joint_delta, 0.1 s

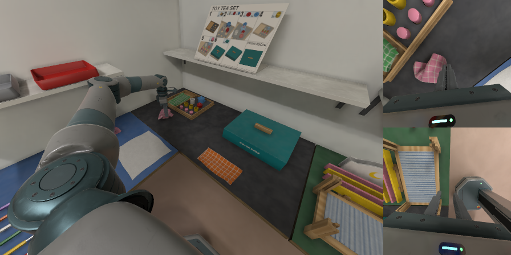R joints 111 78 -98 135 -76 93 -20, 397 -374 983, 0 5 -100, -98 22 1, 39. L joints 87 65 -102 61 -84 75 -47, 614 675 807, 3 0 -100, -68 -73 -2, 2. Torso joints 646. Base. Head 38 42. Camera 120 52 1378, 58 46 -67, 62 -79 0

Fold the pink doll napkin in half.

R490464510504512451544500 L537513491534501528513498 T501 B500500500 E500500
